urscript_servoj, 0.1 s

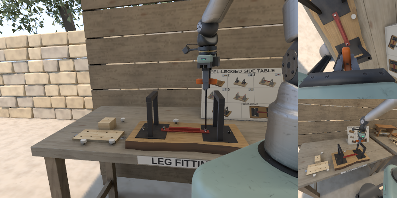R joints 41 21 22 113 -11 47 -44, 460 -169 233, 0 0 -100, 53 -85 0, 19. Torso joints 583. Camera -85 379 355, 86 -45 -22, -47 -88 -4
servoj([0.7117, 0.3750, 0.3922, 1.9804, -0.1952, 0.8243, -0.7729])
rq_move(210)
set_torso([0.583])

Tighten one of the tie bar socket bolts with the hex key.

servoj([0.6241, 0.3640, 0.2859, 1.9800, -0.1395, 0.8189, -0.3600])
rq_move(232)
